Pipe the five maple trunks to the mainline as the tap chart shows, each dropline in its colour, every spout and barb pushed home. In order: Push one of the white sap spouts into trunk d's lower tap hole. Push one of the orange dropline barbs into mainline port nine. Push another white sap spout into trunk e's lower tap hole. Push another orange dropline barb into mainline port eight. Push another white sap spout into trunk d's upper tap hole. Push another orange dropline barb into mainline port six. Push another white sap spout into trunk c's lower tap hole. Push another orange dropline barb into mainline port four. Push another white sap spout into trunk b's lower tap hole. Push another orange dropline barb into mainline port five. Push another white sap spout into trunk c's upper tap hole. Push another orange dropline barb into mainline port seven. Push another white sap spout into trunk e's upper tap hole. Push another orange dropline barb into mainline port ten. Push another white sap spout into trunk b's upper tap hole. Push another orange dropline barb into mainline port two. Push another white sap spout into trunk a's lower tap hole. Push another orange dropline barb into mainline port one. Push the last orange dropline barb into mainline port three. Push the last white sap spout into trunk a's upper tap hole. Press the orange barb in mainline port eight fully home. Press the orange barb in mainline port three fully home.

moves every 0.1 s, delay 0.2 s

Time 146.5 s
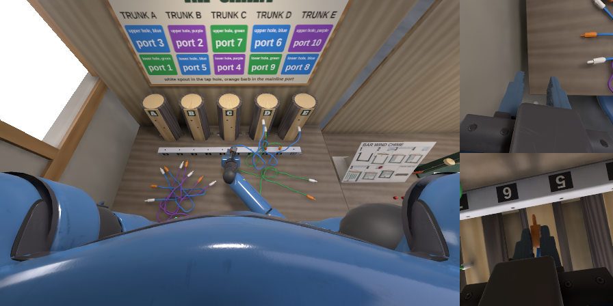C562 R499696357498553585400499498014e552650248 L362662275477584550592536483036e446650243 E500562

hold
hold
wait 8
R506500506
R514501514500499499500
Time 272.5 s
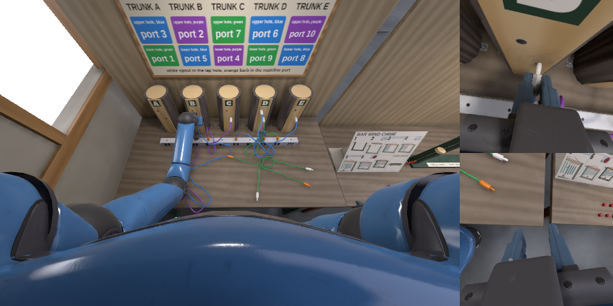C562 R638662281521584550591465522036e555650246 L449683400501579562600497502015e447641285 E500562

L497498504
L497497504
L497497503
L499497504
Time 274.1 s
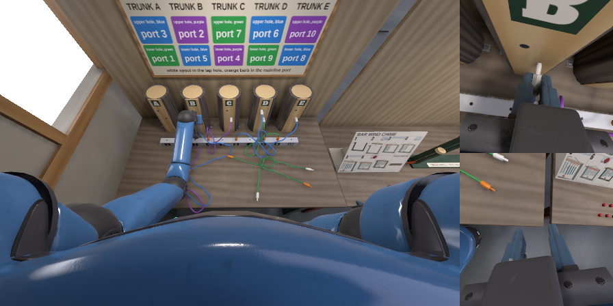C562 R638662281521584550591464522036e555650246 L449681400500579561600498502015e447641284 E500562

hold
L503499504
L503499504
hold
L503499503
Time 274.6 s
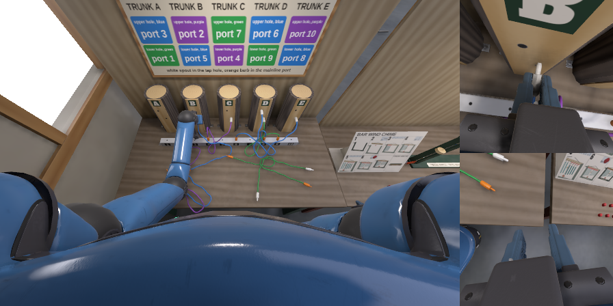C562 R638662281521584550591464522036e555650246 L450681400500579562600498503015e448641285 E500562

L503500504
hold
L502501504
L502502503
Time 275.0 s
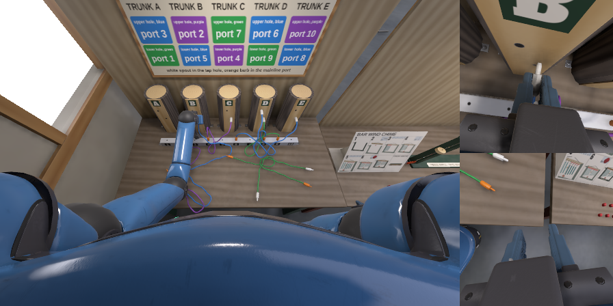C562 R638662281521584550591464522036e555650246 L450681400500579562600498503015e448641284 E500562

hold
L502502504
L502502504
L501502504
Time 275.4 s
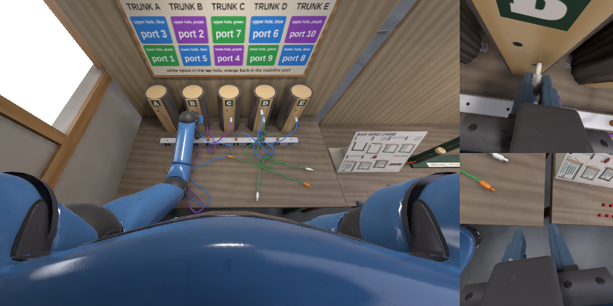C562 R638662281521584550591464522036e555650246 L451681400500578562600498502015e448641284 E500562

L501502503
L501503503
L500503504
L500502504
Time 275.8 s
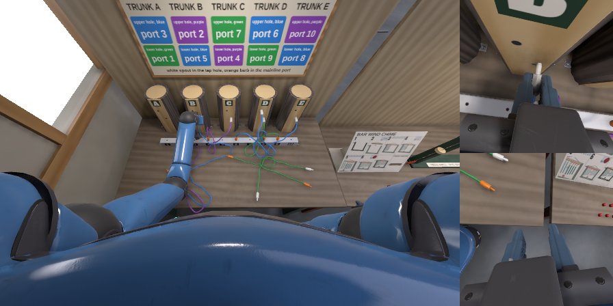C562 R638662281521584550591464522036e555650246 L451682400501578562600497502015e448641284 E500562

hold
L499502503
hold
L498503504
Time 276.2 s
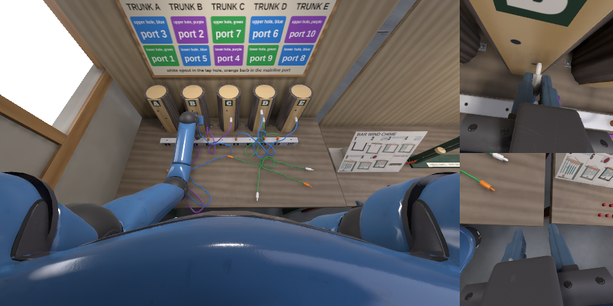C562 R638662281521584550591464522036e555651246 L451682400501578562600497502015e448641285 E500562

hold
L498501503
L498501503
L497502504
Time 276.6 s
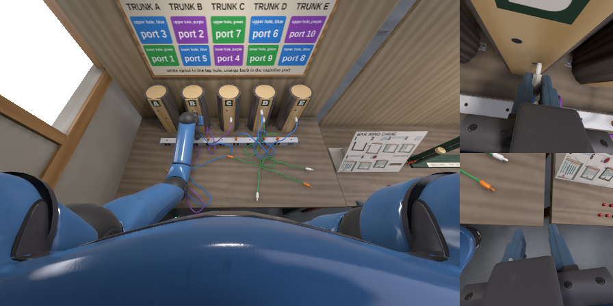C562 R638662281521584550591465522036e555650246 L451683400501578562600497502015e448641284 E500562

L497501504
L496501503
L496502503
L496502504
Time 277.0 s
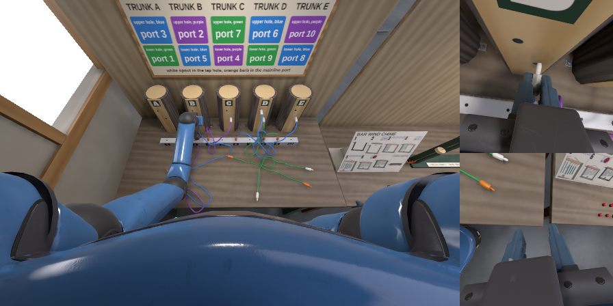C562 R638662281521584550591465522036e555651246 L450683400501578562600497502015e447641285 E500562

L495502504
L494502503
L495503503
hold
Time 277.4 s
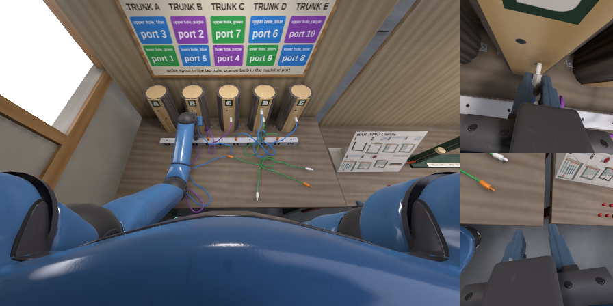C562 R638662281521584550591465522036e555650246 L449683400501578562600497501015e447641284 E500562

L497502504
L496502503
hold
hold
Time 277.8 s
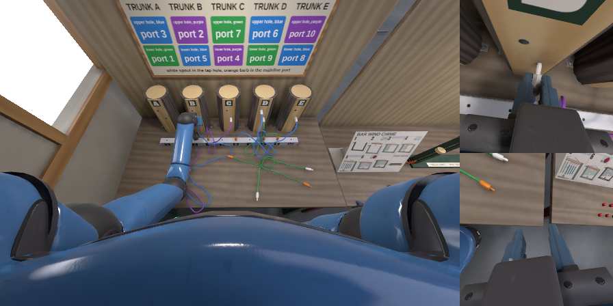C562 R638662281521584550591465522036e555650246 L449683400501578562600497501015e447641284 E500562

L496502504
L496501503
L497500503
L498499503
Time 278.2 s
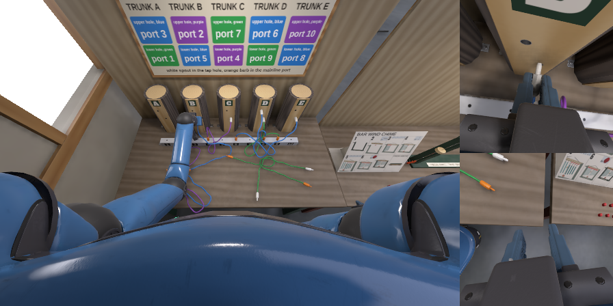C562 R638662281521584550591465522036e555650246 L448683400501578562600497501015e447641284 E500562

hold
L499497504
L500496503
L500496503
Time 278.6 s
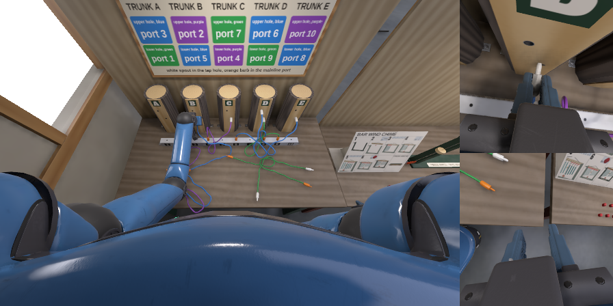C562 R638662281521584550591465522036e555650246 L448683400501579562600497502015e447641284 E500562

hold
hold
L500498494
L500498485
L500501477
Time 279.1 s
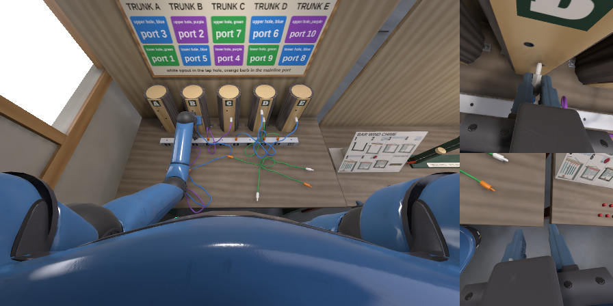C562 R638662280521584550591464522036e555650246 L448682400501579561600497502015e447641284 E500562

L500500475
L501501473
L503502472499500500500
L507506469498500500500
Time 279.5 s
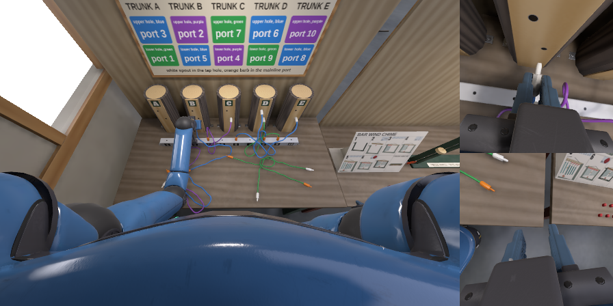C562 R638662280521584550591465522036e555650245 L448682391501578562600497502015e447645275 E500562

L511510465497500500500
L514512463497500500500
L515512462496500501500
L515512461496500501500
